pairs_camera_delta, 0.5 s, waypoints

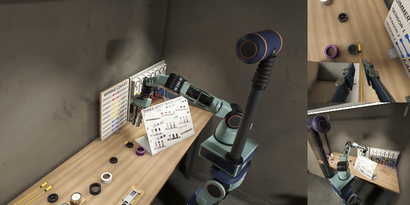R -118 135 1617, -30 94 13, -84 -33 44, 25. Base. Camera 1036, 10 -87 -48

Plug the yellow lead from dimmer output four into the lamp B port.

position x=-27 y=+97 z=+22 rotation rx=-0.5 ry=-0.9 rz=+0.4 | base forward=+0 left=+0 turn_left=+0.0
